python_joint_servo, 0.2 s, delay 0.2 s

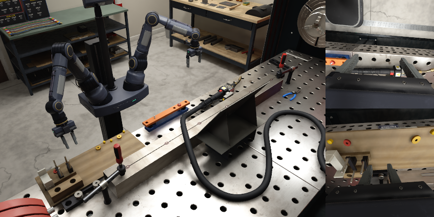R joints 18 19 -32 100 24 37 -68, 387 -504 1002, 41 2 -91, -5 100 0, 38. L joints 4 10 -45 89 -8 70 -46, 278 530 1099, 0 0 -100, 0 100 0, 110. Torso joints 558. Base. Camera 1516 -765 1988, -63 50 -59, 64 77 -2
right.servo_j([0.311, 0.336, -0.565, 1.742, 0.412, 0.646, -1.192])
right.gripper.move(0.038)
left.servo_j([0.072, 0.167, -0.788, 1.560, -0.141, 1.223, -0.803])
left.gripper.move(0.110)
torso.move(0.558)
base.move(0.000, 0.000, 0.000)

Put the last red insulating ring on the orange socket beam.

right.servo_j([0.533, 0.496, -0.586, 1.457, 0.618, 0.818, -1.408])
left.servo_j([0.072, 0.166, -0.788, 1.558, -0.142, 1.226, -0.803])
torso.move(0.557)
